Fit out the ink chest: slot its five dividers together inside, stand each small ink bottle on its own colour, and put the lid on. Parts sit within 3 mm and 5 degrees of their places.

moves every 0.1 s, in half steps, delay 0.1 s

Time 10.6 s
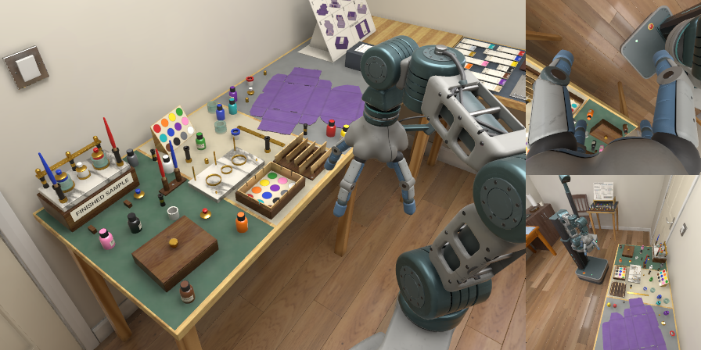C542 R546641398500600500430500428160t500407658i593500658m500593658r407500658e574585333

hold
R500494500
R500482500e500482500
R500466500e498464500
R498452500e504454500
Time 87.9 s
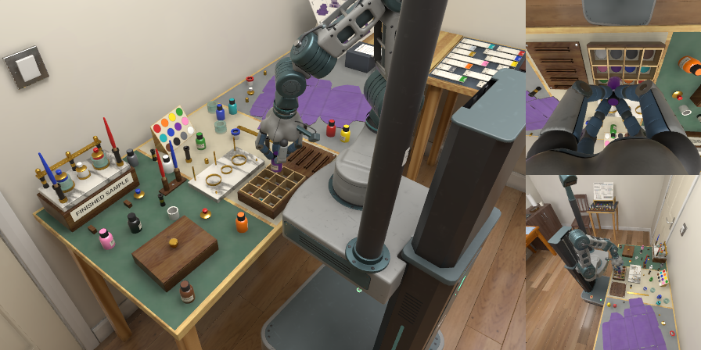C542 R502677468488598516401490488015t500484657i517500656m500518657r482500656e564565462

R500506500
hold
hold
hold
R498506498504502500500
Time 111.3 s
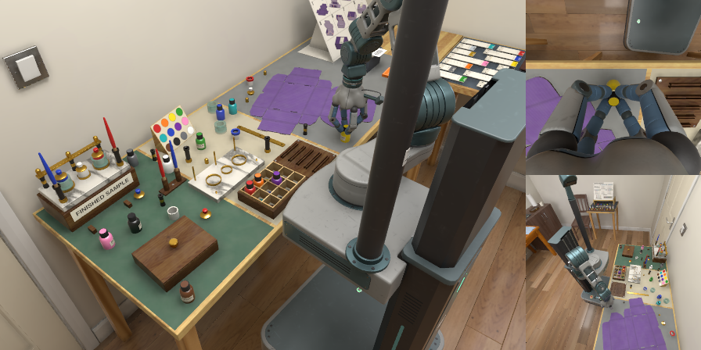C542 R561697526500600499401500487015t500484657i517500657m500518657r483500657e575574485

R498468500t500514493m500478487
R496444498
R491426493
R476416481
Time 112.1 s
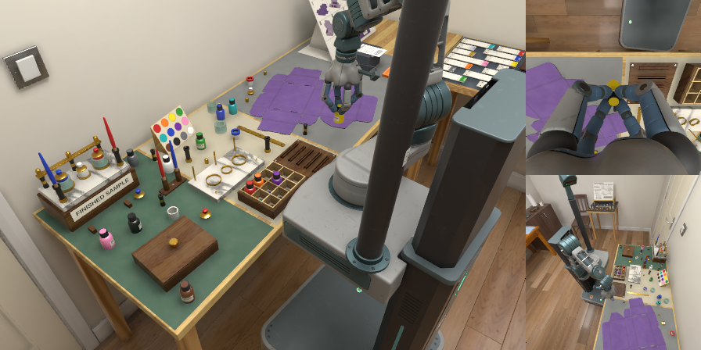C542 R551671518500600500401500487014t500484657i517500657m500517657r483500657e578566467

R418472435
R416482435
R414490433
R414496433
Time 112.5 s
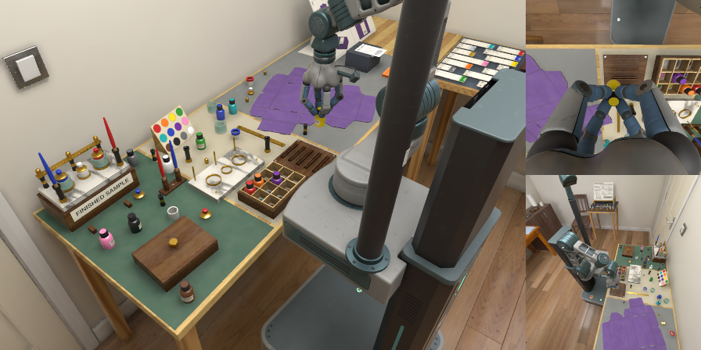C542 R533666504500600500401500487014t500484657i517500657m500517657r483500657e578564461

R414500433500500500500
R414502433
R414506433
R414512435
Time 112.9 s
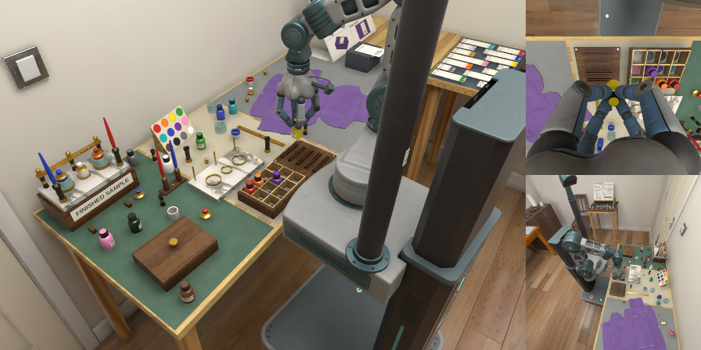C542 R515666490500600500401500487014t500484657i517500657m500517657r483500657e573564464

R418518437e432506513
R427530442
R443538452
R461540472
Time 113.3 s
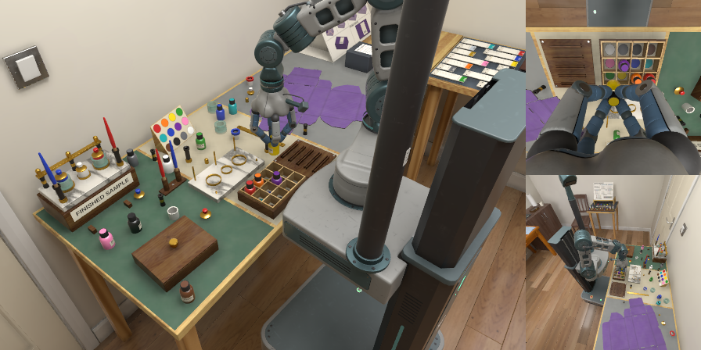C542 R499671477501600500401501487014t500484657i517500657m500517657r483500657e559565467

R479538486
R495526493
R500516498
R500510500
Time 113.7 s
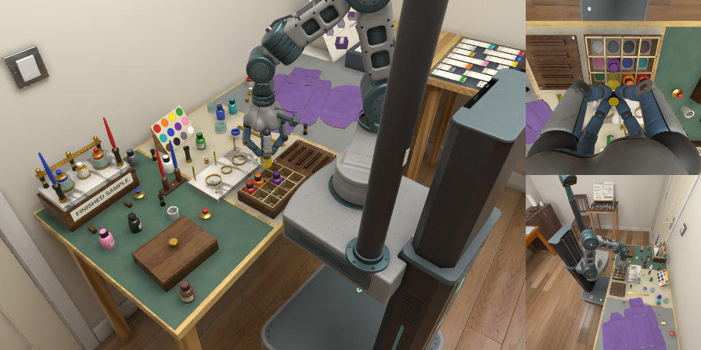C542 R494678474500600500401500487014t500484657i517500657m500517657r483500657e550567468

hold
R500502502
hold
hold
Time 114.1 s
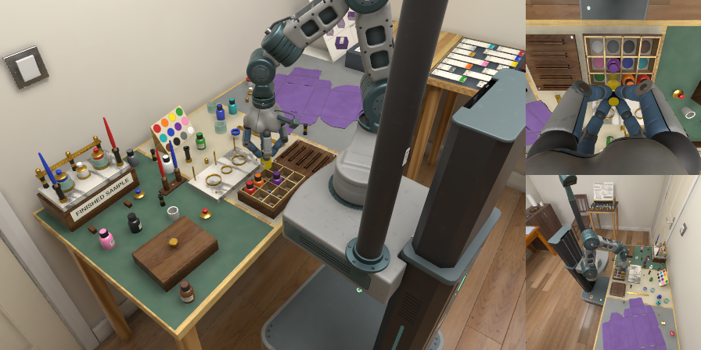C542 R494679474500600500401500487014t500484657i517500657m500517657r483500657e549567468

hold
R500506500
R500514502500502500500
R500524502
R500532500
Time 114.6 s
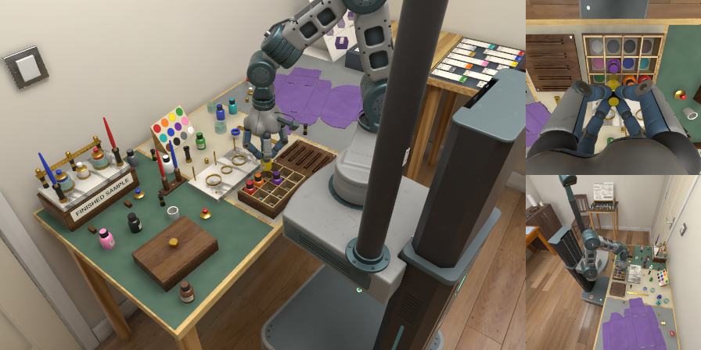C542 R494681474500600500401500488014t500484657i517500657m500517657r483500657e548567468

R500536500
R500538500
R500536500
R500532500
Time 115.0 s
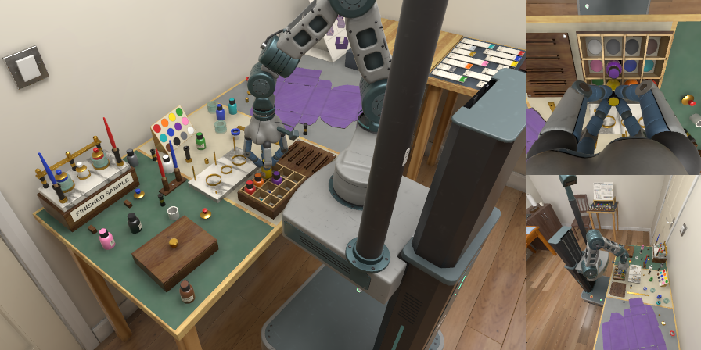C542 R494689474500600500401500488014t500484657i517500657m500517657r483500657e542569469

R500526500
R500520500
R500512500
R500508500t500510495i485500492m500483490r517500491
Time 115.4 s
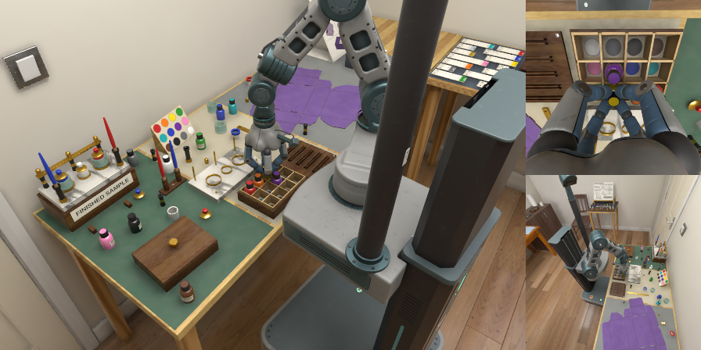C542 R494695474500600500401500488014t500484657i517500657m500517657r483500657e537571470

Rt500504498i495500497m500494497r506500497
R500502500t500499500i501500500m500501500r499500500
Rt500497500i503500500m500503500r497500500
Rt500496500i504500500m500504500r495500500
